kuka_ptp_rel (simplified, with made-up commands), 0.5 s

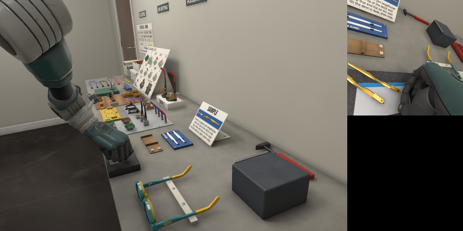R joints 43 59 -105 113 4 -77 140, 356 -269 19, 6 5 -100, 66 -75 0, 0, tips 18 40 106, 19 51 108, 7 44 70, -10 41 62, -22 40 57. Torso joints 853. Base. Camera 130 -868 382, 55 76 -35, 79 -61 -7

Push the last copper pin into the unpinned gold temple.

PTP_REL {A1 0.09, A2 -0.35, A3 0.20, A4 -0.10, A5 0.27, A6 -0.24, A7 -0.19}
GRIP(0.3)
